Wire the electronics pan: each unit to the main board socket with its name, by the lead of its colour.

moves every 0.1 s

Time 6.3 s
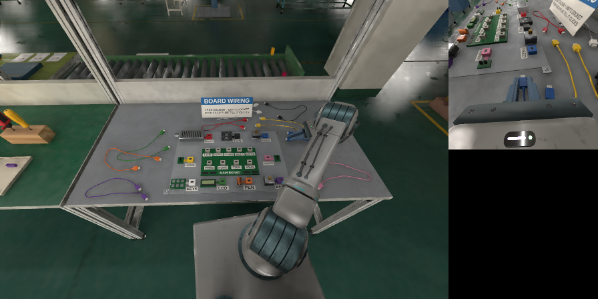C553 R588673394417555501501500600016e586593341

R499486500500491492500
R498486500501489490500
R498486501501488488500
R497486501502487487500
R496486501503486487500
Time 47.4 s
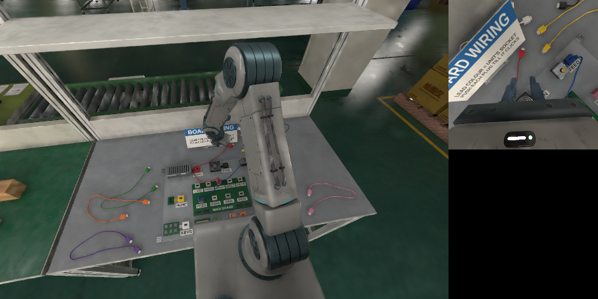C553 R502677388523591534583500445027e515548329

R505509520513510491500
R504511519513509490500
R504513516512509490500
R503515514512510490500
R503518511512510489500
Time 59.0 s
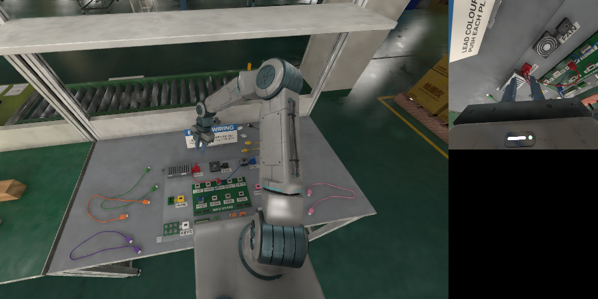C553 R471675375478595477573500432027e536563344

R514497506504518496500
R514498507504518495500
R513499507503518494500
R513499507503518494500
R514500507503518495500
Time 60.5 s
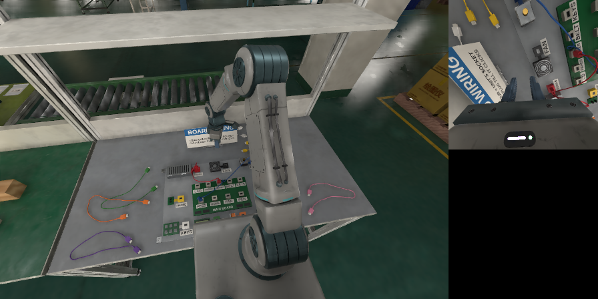C553 R494674386502600499479500402027e520550333

R513501506499518494500
R514500506498518494500
R515500507497518494500
R514501507497517494500
R513501506497518495500
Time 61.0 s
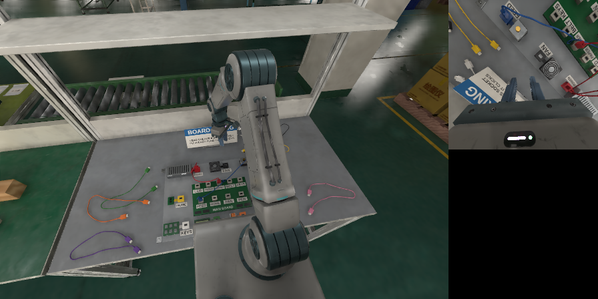C553 R502675389512599492447500415027e515554335

R514500506497518495500
R514500506496518495500
R514501507495517495500
R514501507495518496500
R514501507496518496500
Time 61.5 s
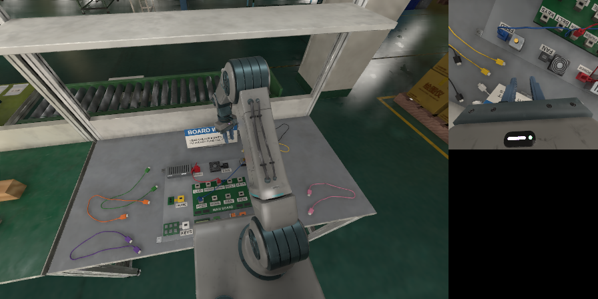C553 R509675392516597481424500435027e515560340

R514501506495518497500
R514500506495518497500
R515501507495518497500
R514501507494518498500
R513501506494518498500
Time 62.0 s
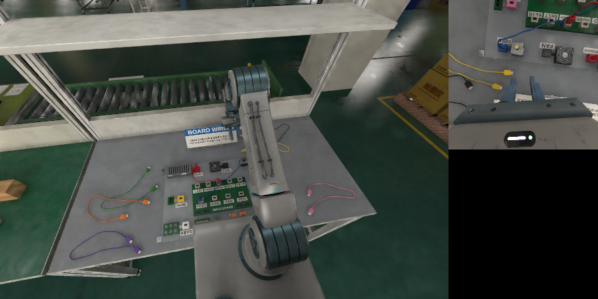C553 R517675396511593465405500468027e518568347

R514501506494518498500
R514500506494517499500
R514500507494517500500
R514501507494518500500
R514501506494518500500
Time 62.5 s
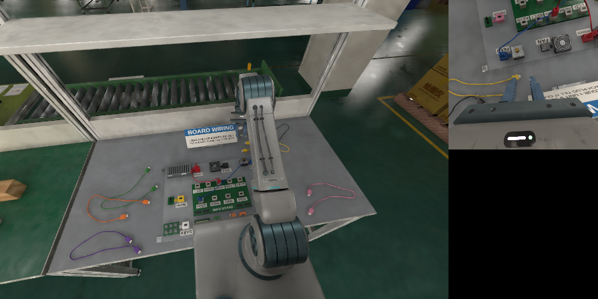C553 R525675400499588453400500502027e525578352

R514501506494518500500
R514501507494518501500
R514501507495518501500
R513502506495518502500
R513502506494518503500
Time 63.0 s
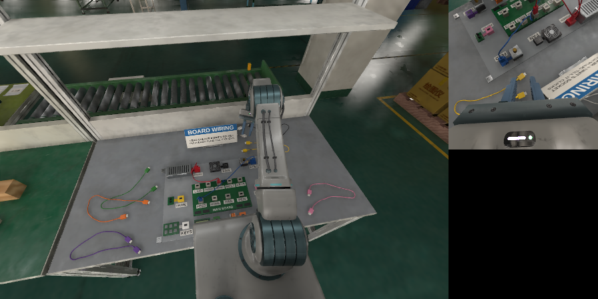C553 R532676403482583447405500532027e535588356

R514502507494518503500
R514503507495518503500
R513504506495518503500
R513504506495518503500
R513505506496518504500
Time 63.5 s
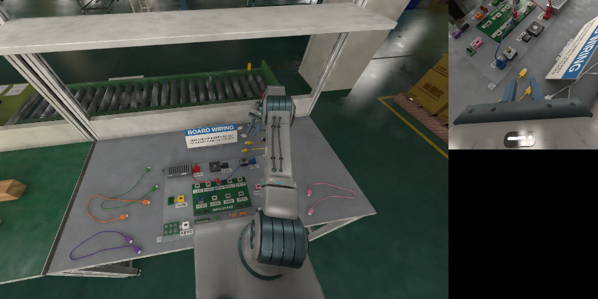C553 R540678407457575449424501565027e548598358

R512506506496518505500
R512508505496518505500
R511510505497518505500
R510510505497518505500
R508511504497518505500
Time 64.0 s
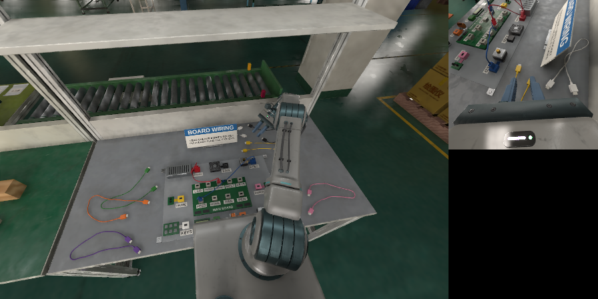C553 R546682410435567463450500587027e559604356

R507513503497518505500
R505510502498514504500
R502504501500507502500
hold
R500500500
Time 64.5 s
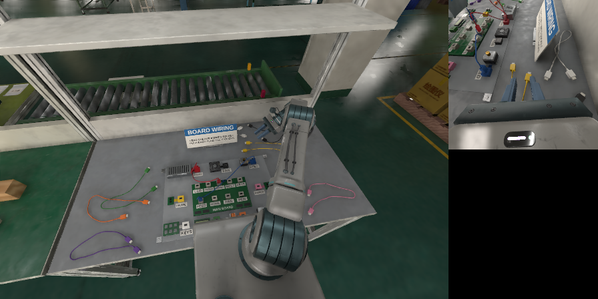C553 R548686411425562475469500595027e565605355

hold
hold
R501506500499508502500
R501512501498515505500
R502514500499516506500
R501513500500515505500
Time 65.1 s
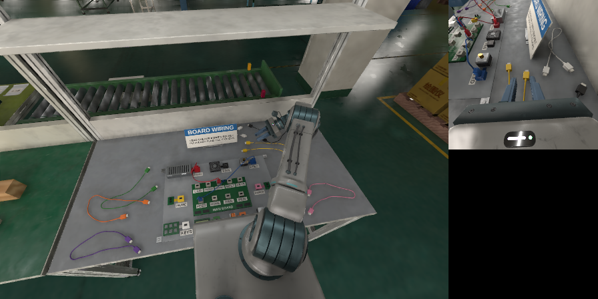C553 R549690411420558485482500598027e569605353

R500509500500512504500
R500506500500509503500
R499503500500505501500
R500501500500502500500
hold
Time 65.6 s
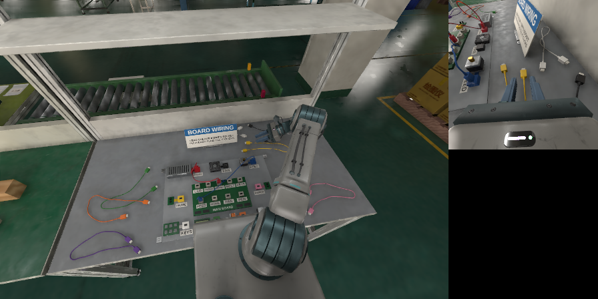C553 R549693411415553500499500600027e573603351

hold
hold
hold
R495501500
R490503500
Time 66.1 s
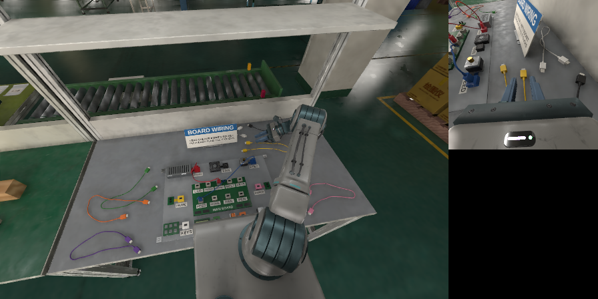C553 R547694411415553500500500600027e572603351

R485505500
R483507500500500501500
R483509500
R485511500
R490509500
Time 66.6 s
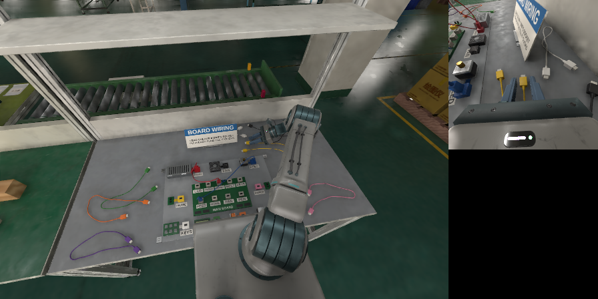C553 R539699411415552500499500600027e569605353

R494508500
R497505500
R498503500
hold
R500500500500500500473
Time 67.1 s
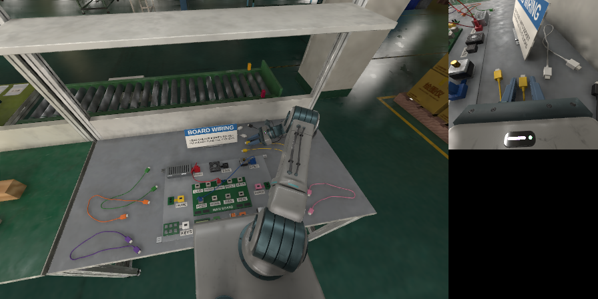C553 R538701411415553500500500600027e568606353

hold
hold
hold
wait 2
R500495500500501500500
R500489500500502500500
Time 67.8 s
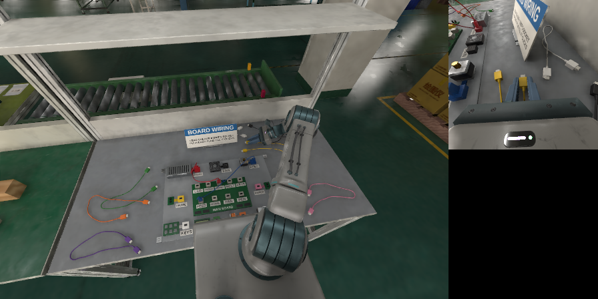C553 R538699411415553501501500600016e569605353

R500481499500505499500
R500475499500508498500
R498468496499511496500
R495465492499513494500
R491466486499514493500
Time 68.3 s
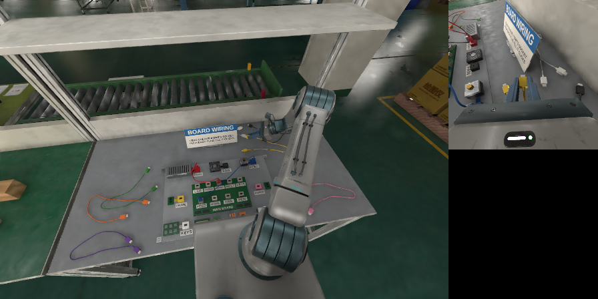C553 R537685409419557514517500598016e568583348

R487470481498515492500
R483477476497515491500
R480483471496515491500
R479490468495514490500
R479495467495513490500
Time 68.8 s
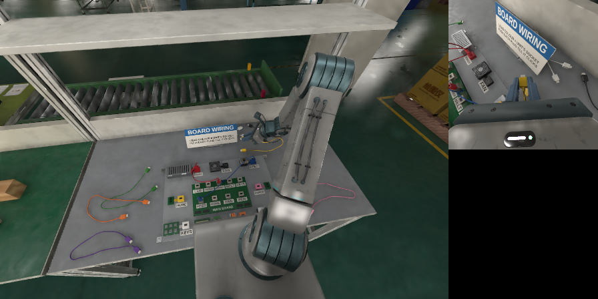C553 R527674394439572533547500588016e558556335

R478497467494513490500
R479498468493513489500
R479499468492512489500
R479499467492512489500
R479499467491512490500
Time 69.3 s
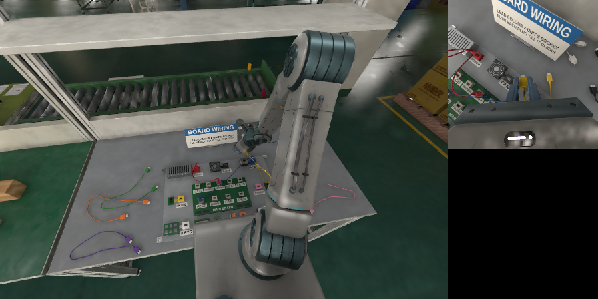C553 R516673378461585534565500576016e544542324

R480499467490511490500
R484500472491509491500
R487500477493508493500
R488500478493507494500e516500497
R485500474491508493500e530505502
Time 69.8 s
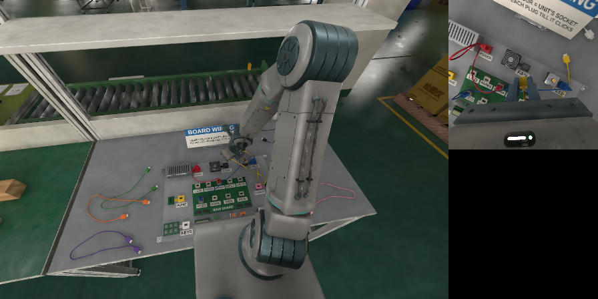C553 R506672362482595524579500562016e539537318

R485499469489510492500e519505504
R484499466488510492500e503503505
R483499464488509492500e496503506
R485500464487509492500e494505508
R486500464486510492500
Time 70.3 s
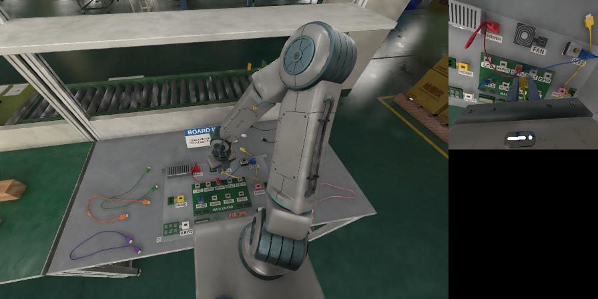C553 R498672345497600505588500548016e541539320

R486502464486509493500
R486506465486509494500
R488514468485509494500
R490521473485509494500
R493525482485509495500
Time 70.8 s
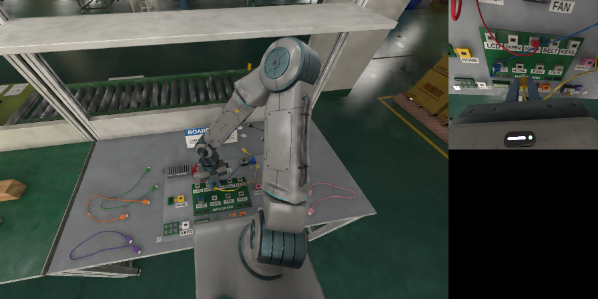C553 R490679326509596474595499530016e536548332

R496526490485509496500
R499522496485508497500
R500516499486507497500
R500510500489506498500
R500506500493504499500
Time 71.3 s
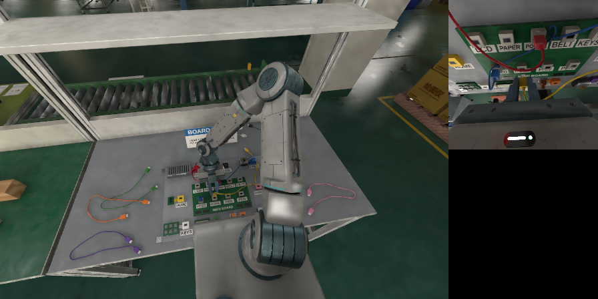C553 R490689324508586450599500517016e538567347

R500503500496502499500
R500501500498501499500
hold
hold
hold
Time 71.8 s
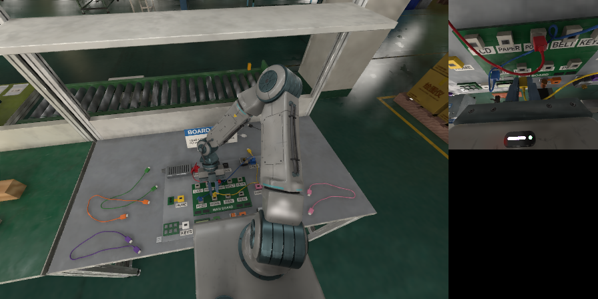C553 R490689324508585448599500516016e539570348

hold
hold
hold
hold
R499504501500501500500
R499508501500502499500
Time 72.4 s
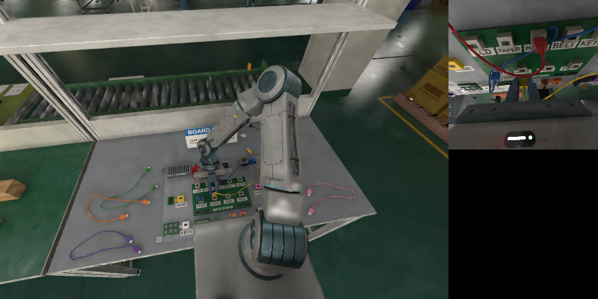C553 R489690325508585448599500514016e539570349

R499508500
R499506500
R500505500
R500504500
R500504500
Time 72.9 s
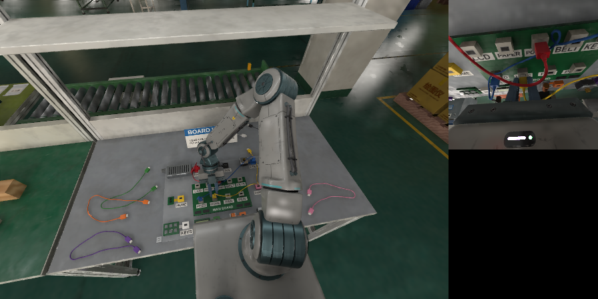C553 R489693325508585447599499514016e537573350

R500506500
R500510500501500500500
R500514500502500501500
R500515500503500501500
R500513500
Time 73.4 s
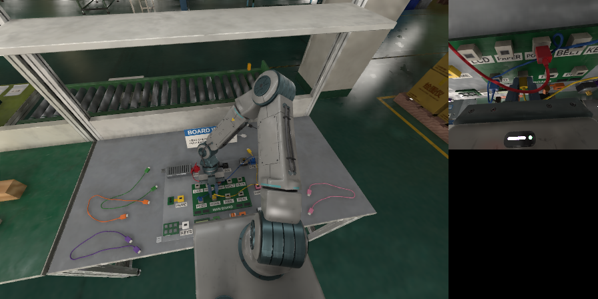C553 R489695325508585448599499514016e536575352

R500514500
R500512500
R500507500501501500500
R500501500
R500500500500500500500
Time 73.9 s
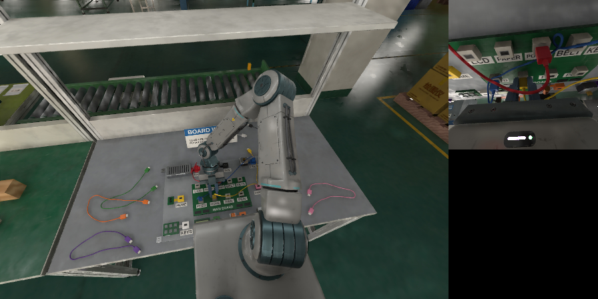C553 R489695325508585448599499514016e537574351

R500500500500500500500
hold
hold
R500500500500500500511
hold
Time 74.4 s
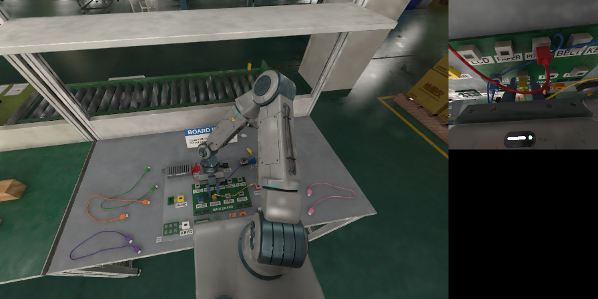C553 R489695325508585447599499514027e537575351

hold
hold
R500497501
R500494504
R499488507501500500500
R498481509502499500500
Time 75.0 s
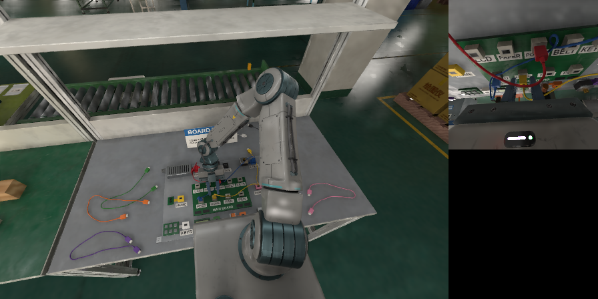C553 R489692326508585448599499514027e538572350

R498473509505498501500
R500466509508497501500
R506466514509497502500
R515472523509497502500
R523482531509497502500
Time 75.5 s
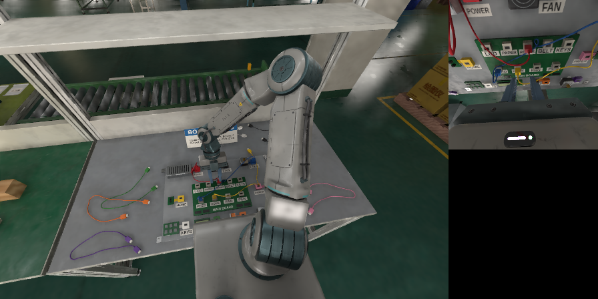C553 R493675336508592463598499519027e542556339

R528491535509496502500
R530497536509496502500
R530501537509496502500
R530503537509497503500
R530503537509497503500
